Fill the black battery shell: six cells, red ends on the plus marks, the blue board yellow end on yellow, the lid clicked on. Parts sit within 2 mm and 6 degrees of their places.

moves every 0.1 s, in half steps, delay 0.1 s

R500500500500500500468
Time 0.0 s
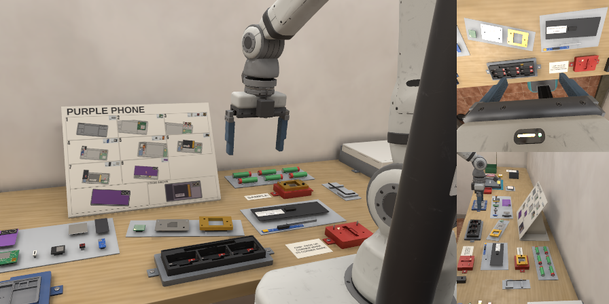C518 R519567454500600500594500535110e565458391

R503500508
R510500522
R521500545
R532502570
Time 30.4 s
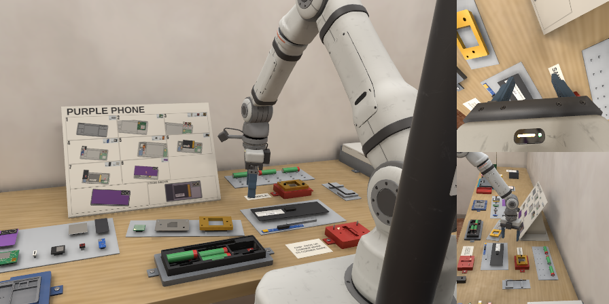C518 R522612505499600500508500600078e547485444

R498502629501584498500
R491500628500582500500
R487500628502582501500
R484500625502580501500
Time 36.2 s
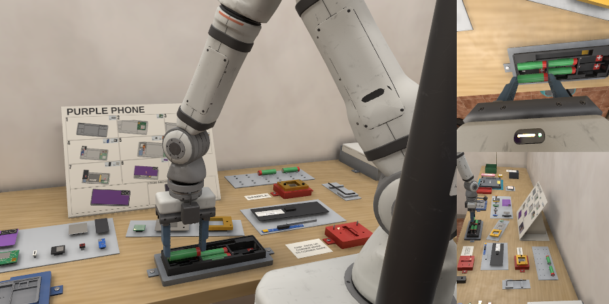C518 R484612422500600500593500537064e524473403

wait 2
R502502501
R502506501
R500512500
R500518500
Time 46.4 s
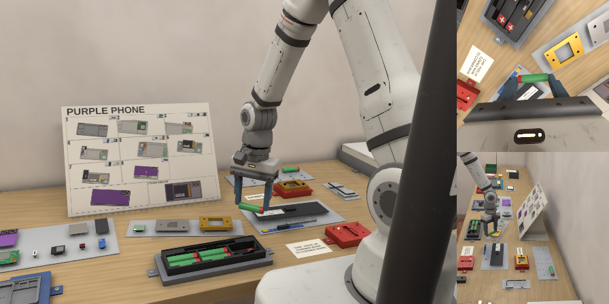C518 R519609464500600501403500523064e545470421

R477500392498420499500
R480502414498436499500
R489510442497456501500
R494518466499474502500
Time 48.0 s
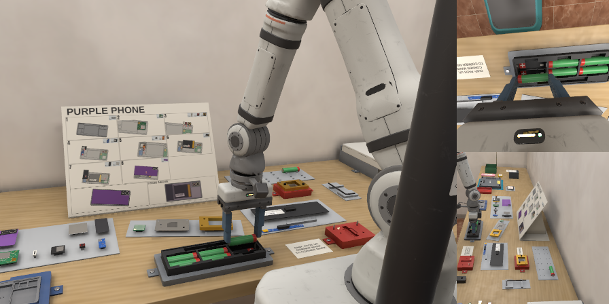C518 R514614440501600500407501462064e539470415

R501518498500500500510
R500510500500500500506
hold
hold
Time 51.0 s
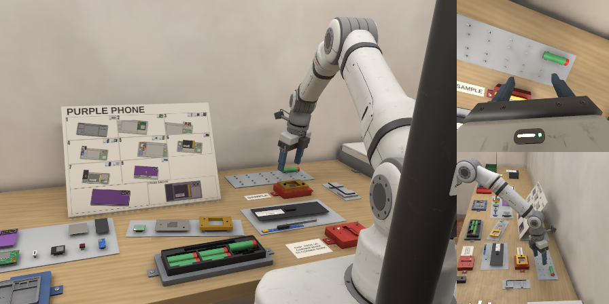C518 R558612557493598517577494564078e568509467

R521510556503540508500
R511516534502522505500
R504516515501510503500
R502510505
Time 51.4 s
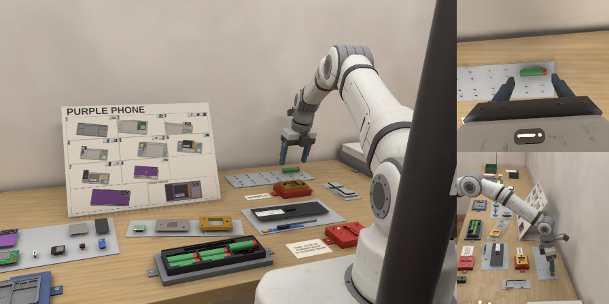C518 R562614570493598519593500537078e571522473

hold
hold
R498500499
hold
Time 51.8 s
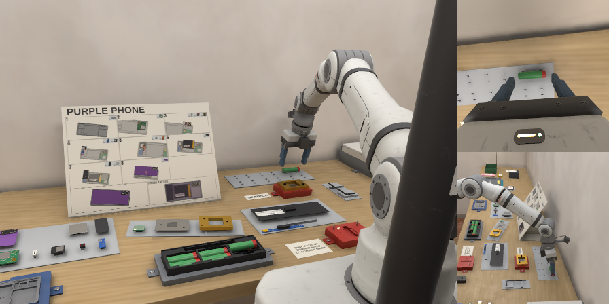C518 R563615571493598520593500536078e571523473

hold
hold
R498508499500498500500
R497518501
R497522503
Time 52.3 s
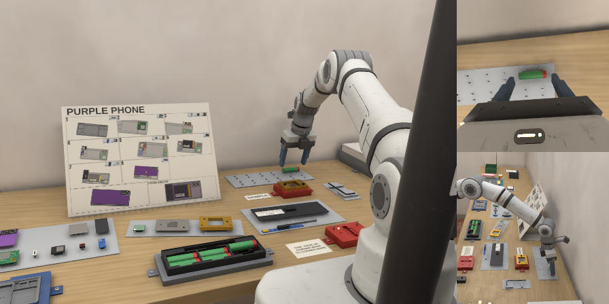C518 R562616571492598520593500537078e571523473

R497518503
R497512501
R500506500500500500480
hold
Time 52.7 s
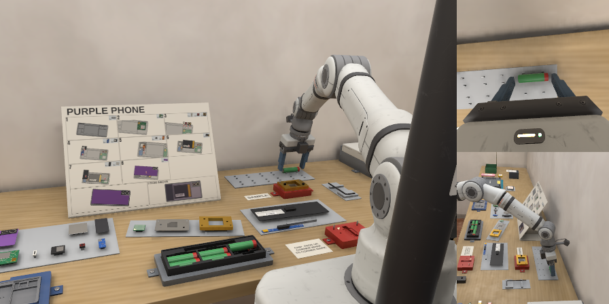C518 R562620571492598519593500537075e570526474

hold
hold
R500496500
R498484499
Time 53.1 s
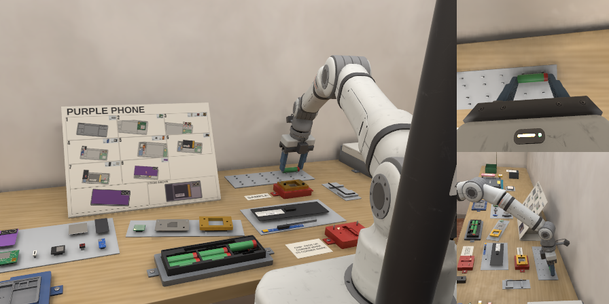C518 R562620571492598519593500537064e570526474

R498468495500500500491
R490450473
R481444445498500499500
R469456411496500498500
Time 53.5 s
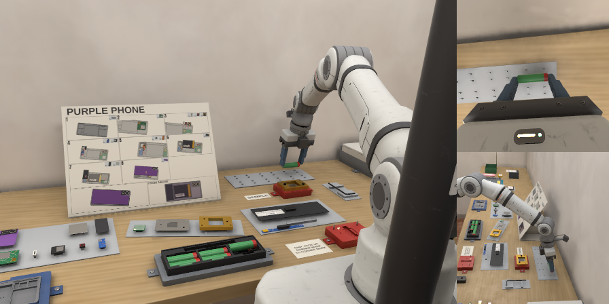C518 R560613568492598519593500537064e570521472

R461476383495500497500
R457492370493500497500
R456496367493500497500
R456500367492500498500
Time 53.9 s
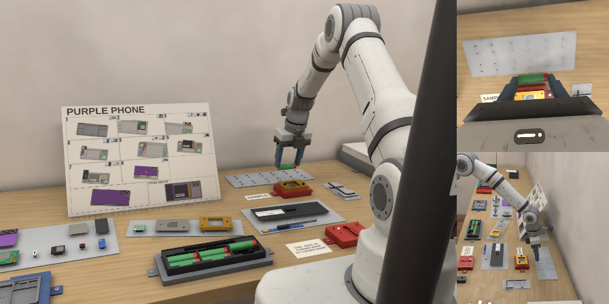C518 R553608545494598517593499537064e566500461

R455500369492500498500
R455500369
R455500369495498497500
R457500368492500498500
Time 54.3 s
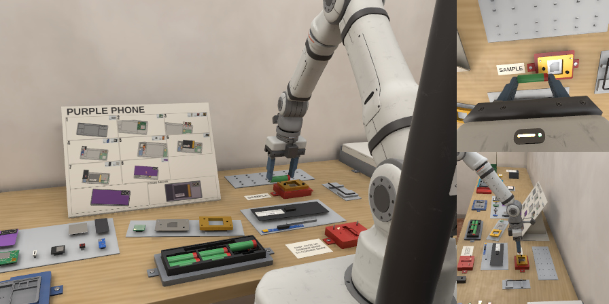C518 R544609518496599513593499537064e560486448

R457498370492500498500
R455498369492500498500
R455498369
R455500369495500497500
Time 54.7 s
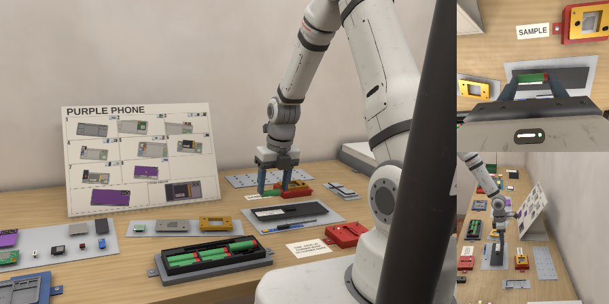C518 R535609491497600508593500537064e555476436

R455500369492500498500
R455500369492500498500
R456498372494500499500
R456498372495500497500
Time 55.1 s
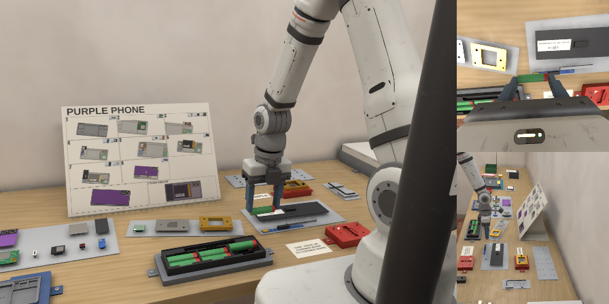C518 R526609464499600505593500537064e550470423

R457500379494500499500
R463502395494500499500
R471504416494500499500
R479512444
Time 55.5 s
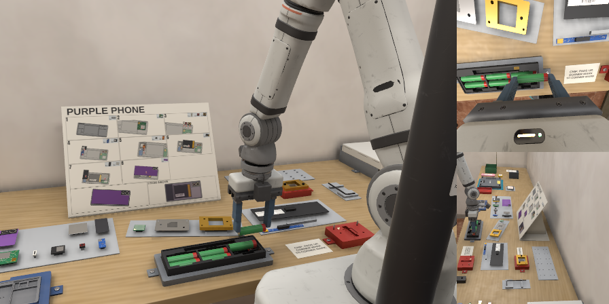C518 R519609441500600502593499537064e546466412

R487520470
R494518489
R497512497
hold
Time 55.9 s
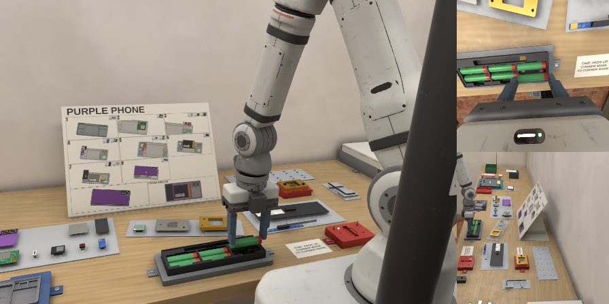C518 R517612435500600500593500537064e541467411

R500502500
hold
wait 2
R500502500
R500506500
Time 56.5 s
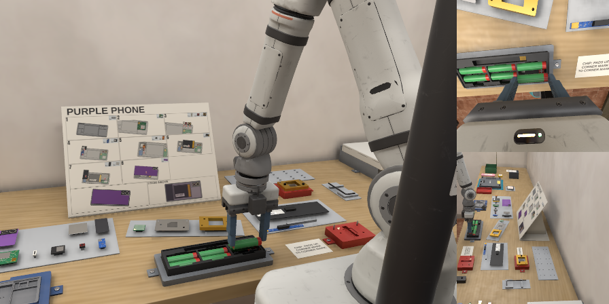C518 R517613435500600500593500537064e541468411

R500512500
R501516498
R501518498
R500516500500498500510
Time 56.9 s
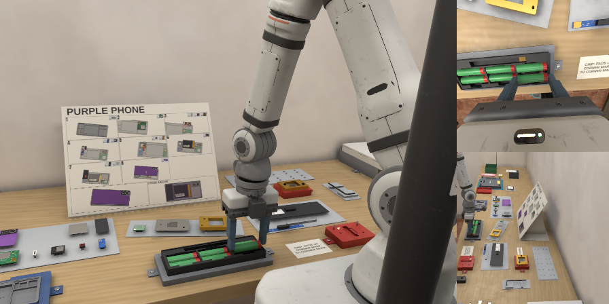C518 R516616435500600500593500537064e538469413

R500512500498500499506
R500504500
R500500500500500500500
hold
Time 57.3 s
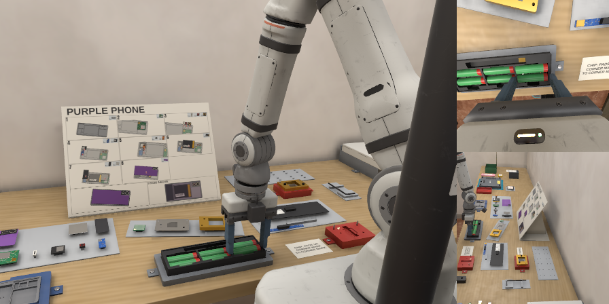C518 R516617435500600500593500537070e537471415

hold
hold
R500494500
R498488504
R497490512
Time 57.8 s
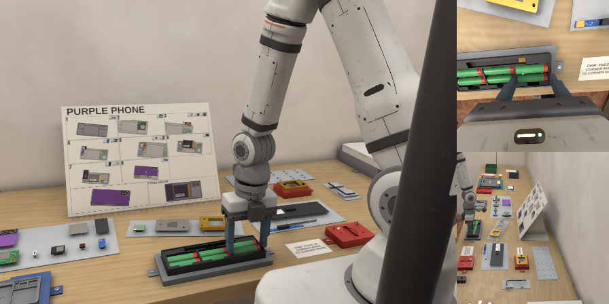C518 R516617435500600500593500537070e537470415

R494496517
R494500513
hold
hold
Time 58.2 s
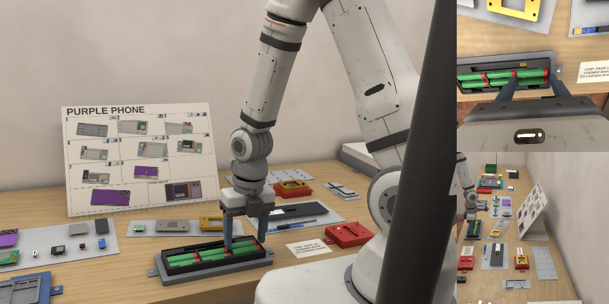C518 R515616437500600500593500537070e538470415

R500500500502500501470
hold
hold
hold
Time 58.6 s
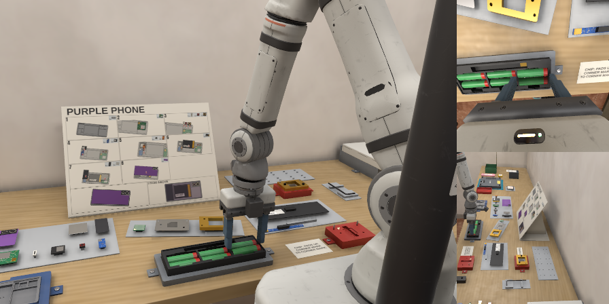C518 R515616437500600500593500537064e538470415

hold
hold
hold
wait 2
R502506501
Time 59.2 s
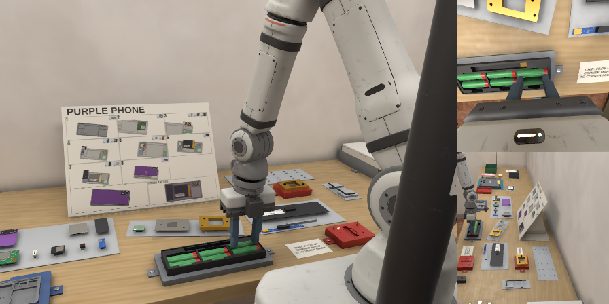C518 R515616437500600500593500537040e538470415

R502512501
R500514500
R500514500
R501518498
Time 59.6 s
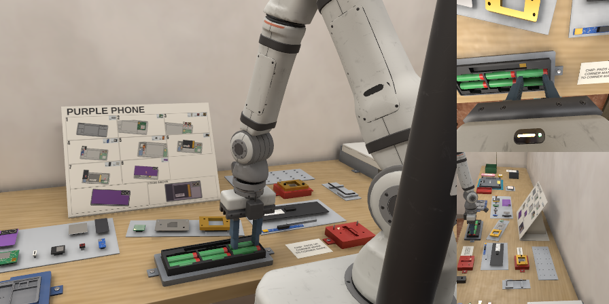C518 R515617438500600501593500537040e537471416

R501522498
R501522498
R500500500
hold
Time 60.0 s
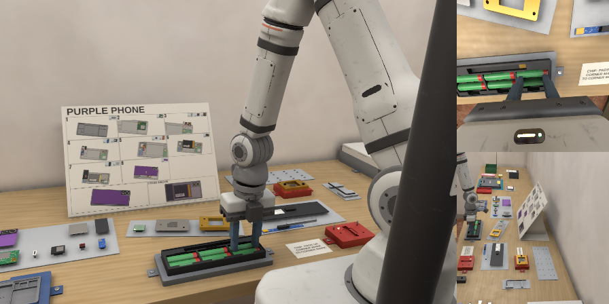C518 R515618438500600501593500537040e536472417

hold
R500500500
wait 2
R499490502
R501476503
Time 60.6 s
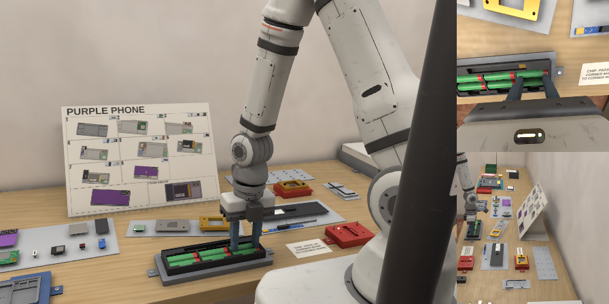C518 R515618438500600500593500537040e536472417

R517468521
R537468548500500500506
R555480572
R563490582
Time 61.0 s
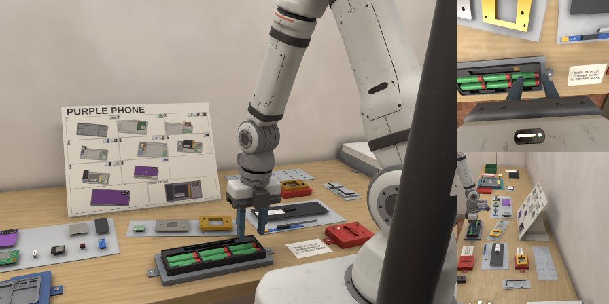C518 R520612444500600500593500538042e542469415

R564498585
R565500587
R562504581
R555506572500502500500
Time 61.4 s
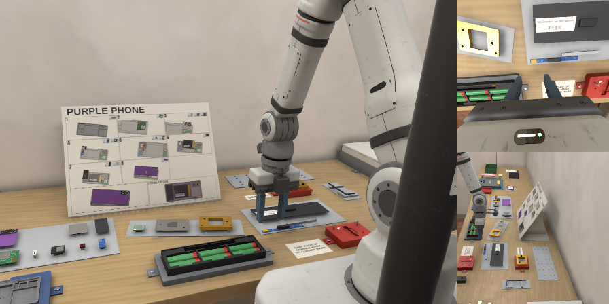C518 R533612461499600500593501537046e551470423

R540512552
R525518531
R511520514
R504514506
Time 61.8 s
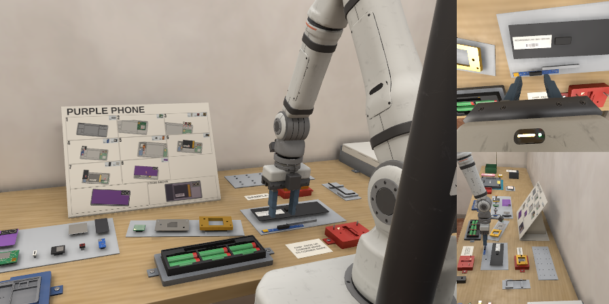C518 R540615471499600500593501537046e555474432

hold
R500502500
hold
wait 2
R502506496
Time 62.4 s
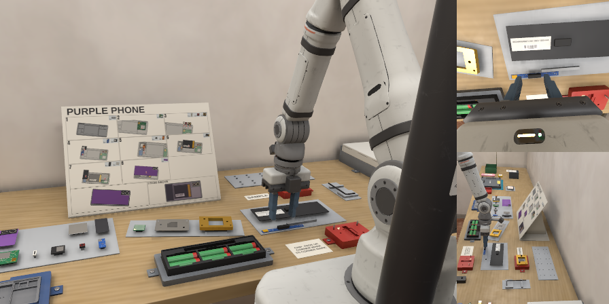C518 R541616471499600500593501537046e555474432

R505510494503500499500
R508516493
R508520493
R504524495
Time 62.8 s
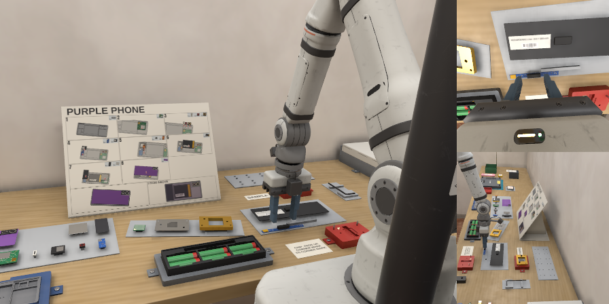C518 R541618470500600501593500537046e555475433

R503522499
R500516500
R501508498500500500480
hold
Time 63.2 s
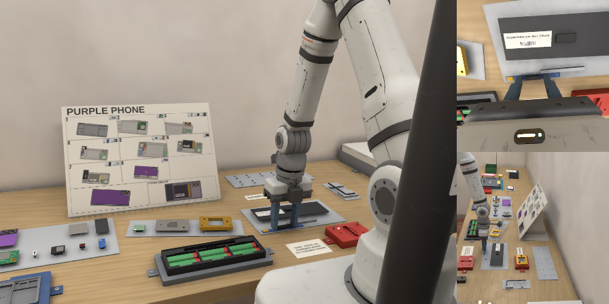C518 R542622470500600501593500537046e554477437

R500500500
hold
hold
hold
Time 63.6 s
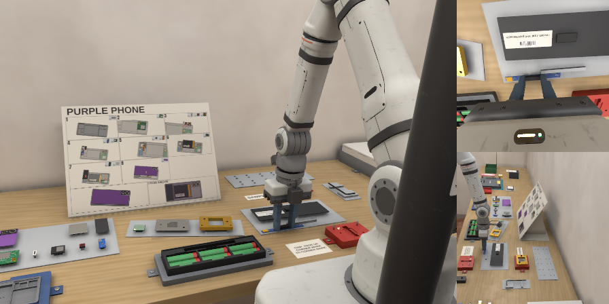C518 R542622470500600501593500537032e554478437

R500498500
R500486500502498501492
R498468499500494500500
R489444490498478499500
R474432484496454498500
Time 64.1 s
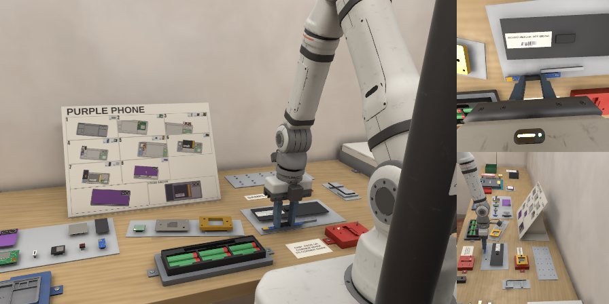C518 R542620470500600501592500538031e554476435

R460446473496426498500
R451470468495404497500
R446490464494394499500
R444496463494390499500
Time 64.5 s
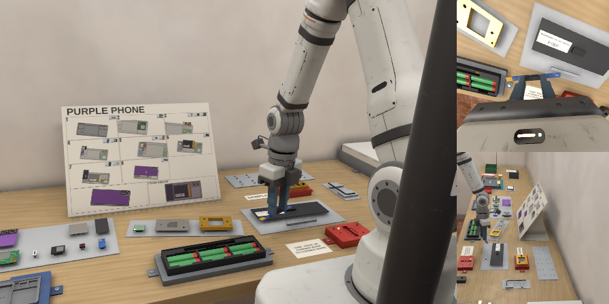C518 R534609464502600499557500582031e552470423

R445498461493390501500
R444500463490392502500
R444502463489392504500
R444500463489392504500
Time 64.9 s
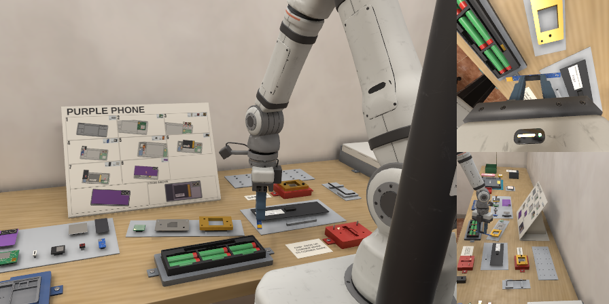C518 R524609457503600495494505600031e547470421

R444498463490392507500
R444498463489392506500
R447500462488392508500
R444500463487392509500
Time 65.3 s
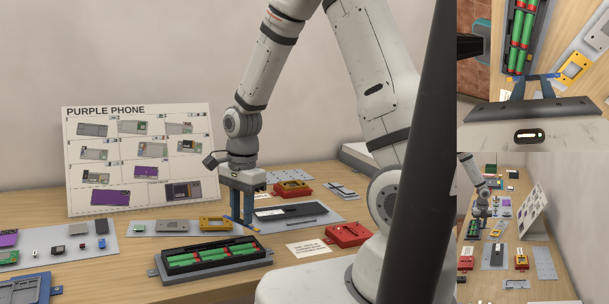C518 R512609450506599491427510567031e540471419

R446500464487394509500
R450502466487400509500
R456506471489414510500
R466512478490432508500
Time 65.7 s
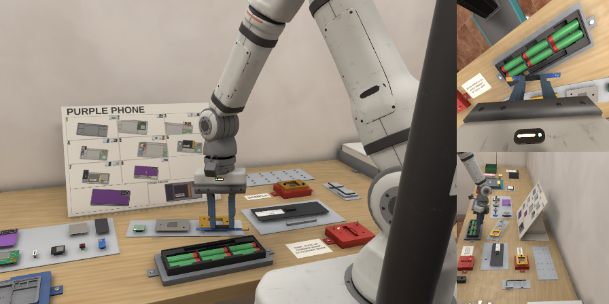C518 R501609442509599487400508499031e533473416

R478522485493456506500
R487528490497474503500
R495522496
R500512500
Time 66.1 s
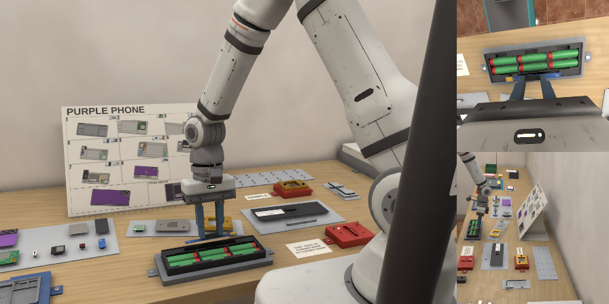C518 R496613439510598485407504464031e528476417

R502506501
hold
hold
R500500500
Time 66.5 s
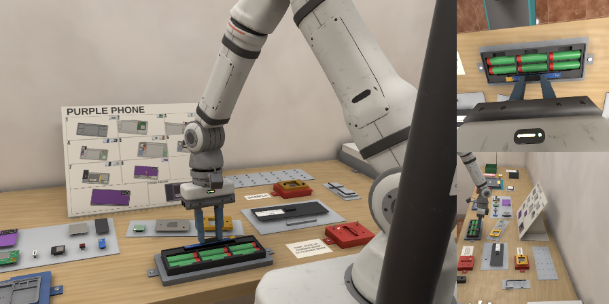C518 R496615439510598485407503463031e527477418

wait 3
R500502500
R500506500499498497500
R500508500
R500506500
R497504501
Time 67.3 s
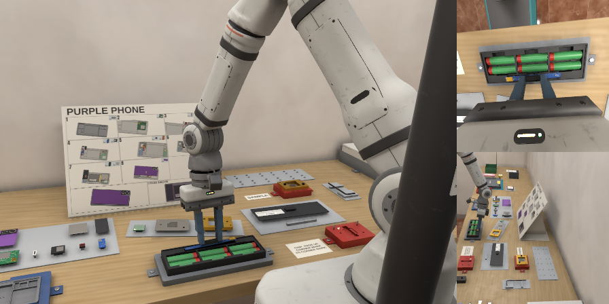C518 R496616439511598485408504462031e526478419

R497502503502500501500
R497502501511500505500
R498502499520500509500
R498500499523500513500
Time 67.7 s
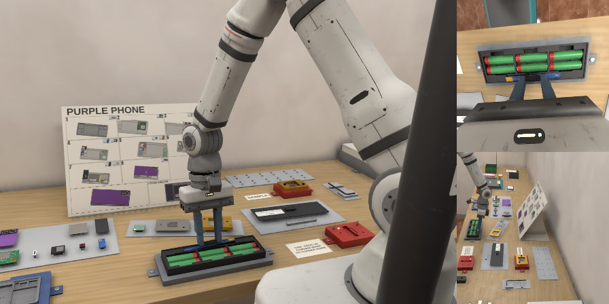C518 R496617439510599487408504462031e526478418

R500500500516500512500
R502502501509500509500
hold
hold
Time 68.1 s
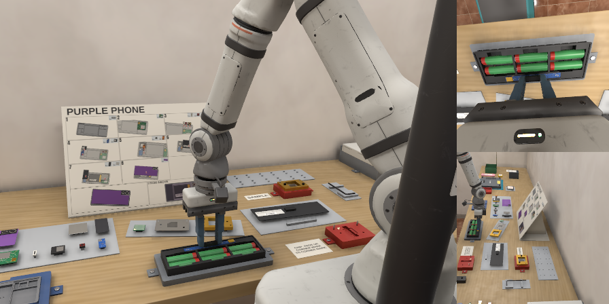C518 R496617439501600499407501463031e527475415

R500500500499498502500
hold
hold
R500500500500500500510
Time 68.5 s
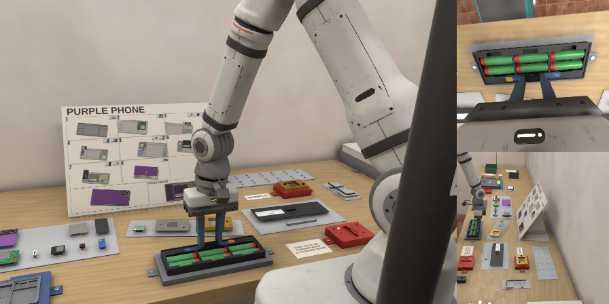C518 R496617438501600499407500462031e528475415

R500500500500500500507
hold
hold
hold
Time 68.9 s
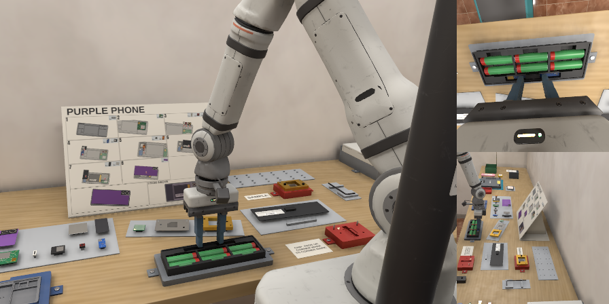C518 R496617439501600499407500462038e528475415

hold
R502486501500502500500
R506472505500508500500
R519470520500532500500
R536480536500560500507
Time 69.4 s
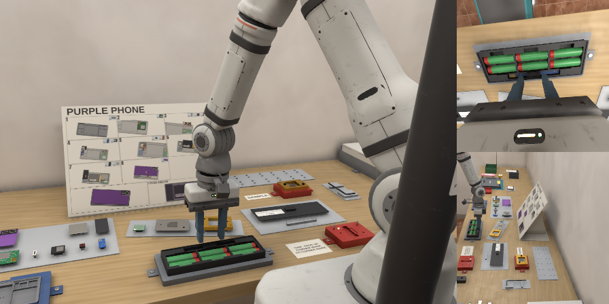C518 R497614439501600499406500466038e530473414

R549490551501586498500
R557496557501600498500
R562498562503604499500
R564500562503606499500
